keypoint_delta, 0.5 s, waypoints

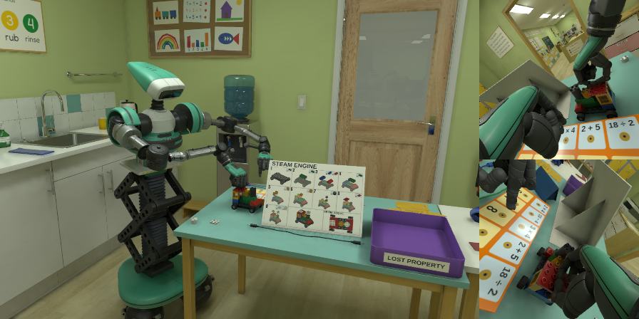R 2 560 1718, 1 100 -1, 88 -1 -48, 0, tips 17 38 106, 20 50 107, 6 44 74, -10 40 66, -21 39 60. L 112 515 1825, -9 91 -40, -3 40 91, 0, tips 21 -44 80, 17 -47 124, 6 -44 75, -10 -40 66, -22 -38 60. Base. Camera 655, 0 23 97, 100 -1 0

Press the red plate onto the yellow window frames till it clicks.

R501501500498500500498501500t500501499i499500500m500500500r500500499l501500499 L501501500500499499500499499t500500500i499499500m500500500r500500500l500500500 B500500500
